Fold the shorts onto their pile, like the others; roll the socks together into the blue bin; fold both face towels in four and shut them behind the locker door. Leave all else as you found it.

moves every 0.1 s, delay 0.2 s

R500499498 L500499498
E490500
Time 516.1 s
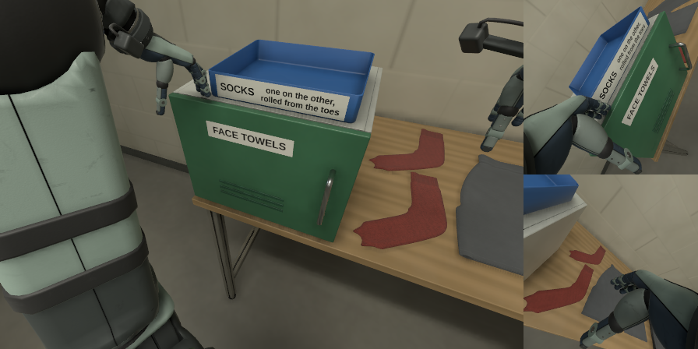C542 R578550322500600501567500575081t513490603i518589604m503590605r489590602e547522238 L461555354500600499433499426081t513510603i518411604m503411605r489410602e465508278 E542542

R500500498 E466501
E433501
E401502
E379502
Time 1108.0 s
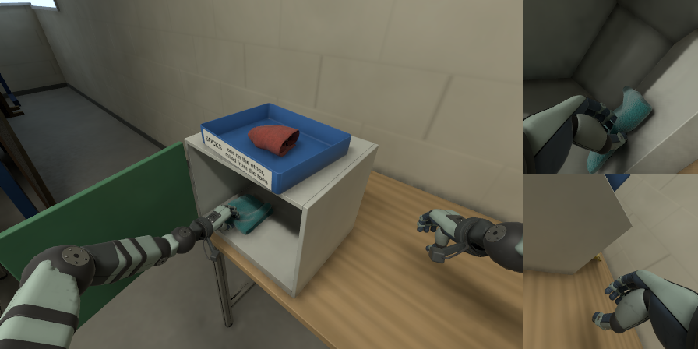C536 R588612339503597526510474596033t512516604i517562605m503562605r489563602e592528248 L473655390537579549453562437019t514477605i518445605m504446605r490445602e416593303 E506536

L498498497t499505500i500494500m500494500r500494500
L498498496t499502500i500498500m500498500r500498500
L498497496t500504500i500495500m500495500r500495500
L498496497t500502500i500498500m500498500r500498500
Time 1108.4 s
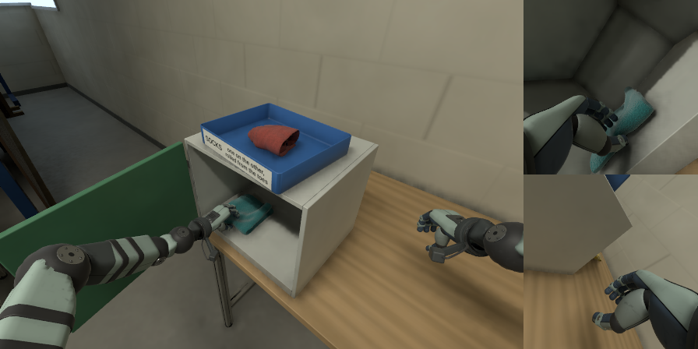C536 R588612339503597526510474596033t512516604i517562605m503562605r489563602e592528248 L472654389537579549453562437027t513480605i518441605m503441605r489441602e415591302 E506536

L498497497t500505500i500495500m500495500r500495500
L498497496t500502500i500498500m500498500r500498500
L498497496t500505500i500496500m500496500r500495500
Lt500507500i500494500m500493500r500493500
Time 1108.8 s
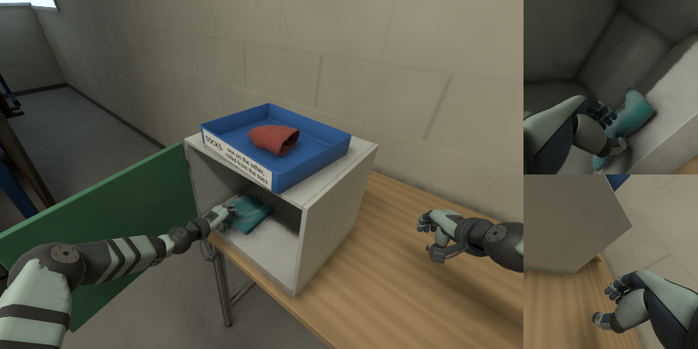C536 R588613339503597526510474596033t512516604i517562605m503562605r489563602e592528248 L472653388537579549453562437034t513484605i518437605m503437605r489437602e413590302 E506536

L499499498t500507500i500494500
hold
hold
hold
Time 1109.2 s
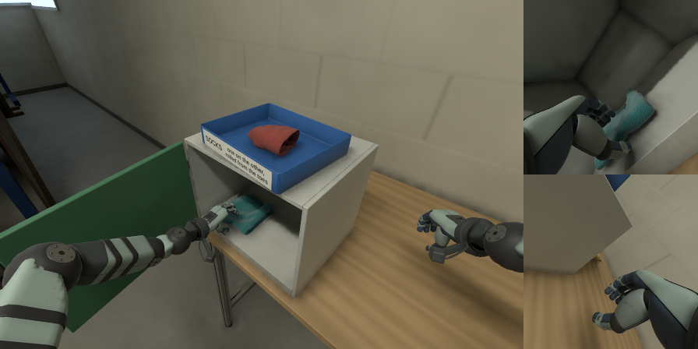C536 R588613339503597526510474596033t512516604i517562605m503562605r489563602e592528248 L471653388537579549453562437047t512490605i518431605m503430605r489430602e413589302 E506536

L499497499
L499494498
L498491496e494496497
L496489494
L493486492
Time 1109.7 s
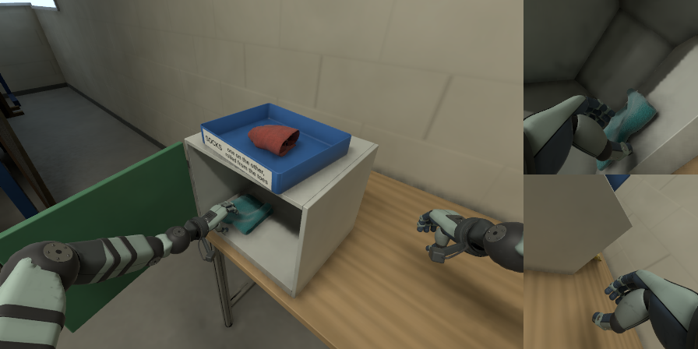C536 R588613339503597526510474596033t512516604i517562605m503562605r489563602e592528248 L471652387537579549453562437049t512491605i518430605m503430605r489429602e412589301 E506536

L492484489500499500500
L491481484499498501500
L490480479498497501500
L489479474498497501500
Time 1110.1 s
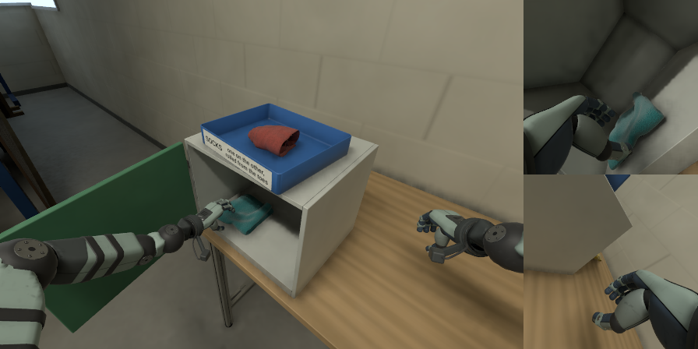C536 R588613339503597526510474596033t512516604i517562605m503562605r489563602e592528248 L468646384536579550453561436049t512492605i518430605m503430605r489429602e407584299 E506536

L489478471499497501500
L490478470498496501500
L490479470497496501500e478485477
L490479470497496502500e478488475
